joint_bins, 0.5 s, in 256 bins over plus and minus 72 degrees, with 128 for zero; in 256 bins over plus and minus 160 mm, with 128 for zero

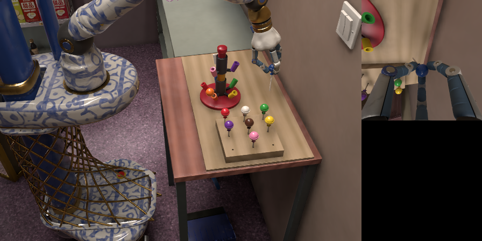R joints 21 46 35 76 -41 52 39, 687 -32 154, 29 -11 -95, 92 -25 31, 21, tips 0 -19 146, 17 10 147, -15 9 146. Torso joints 543. Base. Camera 390 -1074 916, -1 73 -69, 100 -2 -4

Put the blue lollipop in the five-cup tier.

111 115 128 149 120 131 132 12 128 128 128 128 128 128 128 128 128 128 128 128 128
